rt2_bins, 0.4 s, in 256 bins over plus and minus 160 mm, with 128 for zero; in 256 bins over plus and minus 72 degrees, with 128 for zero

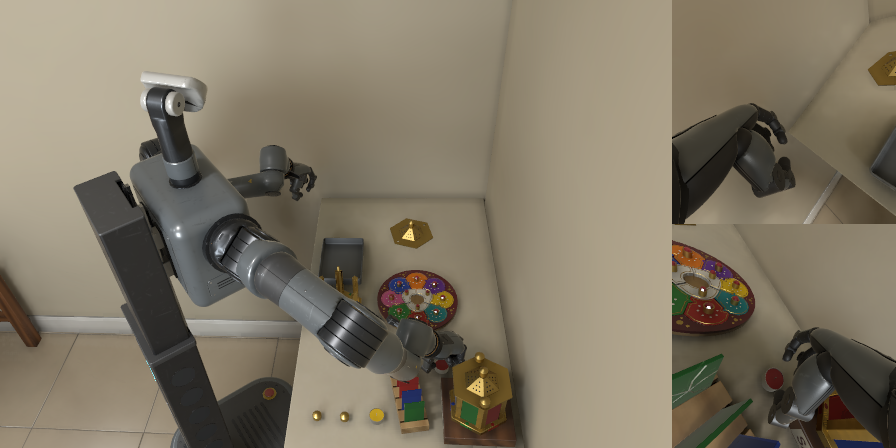R 432 -411 816, 0 0 -100, 100 -8 0, 28, tips 17 16 108, 27 77 109, 6 44 75, -13 40 67. L 440 244 921, 0 0 -100, -86 -50 0, 9, tips 17 -28 107, 26 -64 109, 6 -44 75, -13 -41 66. Base. Camera -189 -1015 2050, 37 64 -67, 83 -55 -6

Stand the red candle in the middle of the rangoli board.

0 130 128 110 128 128 129 188 128 130 127 128 126 128 128 128 128 128 128 128 128 128 128 128 128 128 230 128 128 128 128 128 128 128 128 128 128 128 128 128 128 128
